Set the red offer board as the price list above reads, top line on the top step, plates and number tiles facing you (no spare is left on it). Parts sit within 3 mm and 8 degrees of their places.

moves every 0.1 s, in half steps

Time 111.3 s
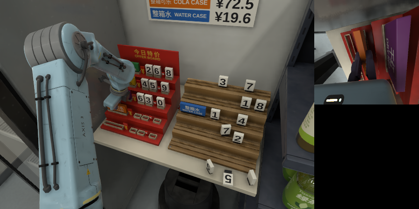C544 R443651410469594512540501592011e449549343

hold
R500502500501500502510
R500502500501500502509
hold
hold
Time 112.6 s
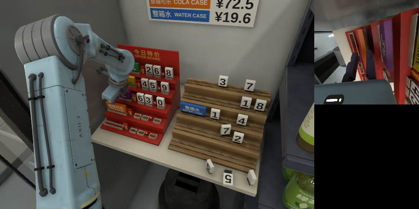C544 R444640409469594513540501592020e449543338

R556466479499498496500
R580478468498492494500
R599488461495488493500
R608496458495488491500
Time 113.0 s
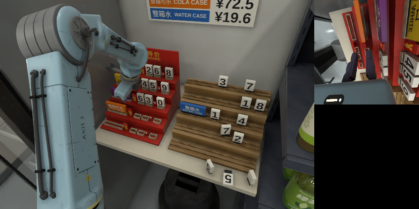C544 R461634403472595510535501594020e457538334

R610500457494486489500
R612500456493484488500
R614500457495484487500
R610500457496486489500
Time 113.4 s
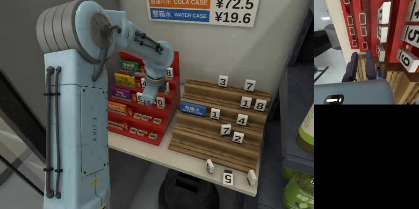C544 R485634393479598503524502597020e467536333

R611500454496486489500
R612500456496486489500
R612500456496486489500
R610500457496486489500
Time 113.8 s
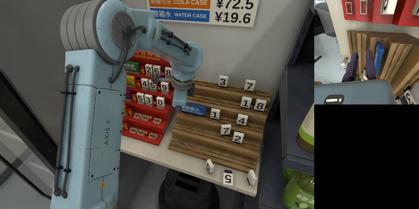C544 R510634383487599499514503599020e477536331

R610500457497484486500
R610502457497486486500
R604504459498488490500
R593510463499492492500
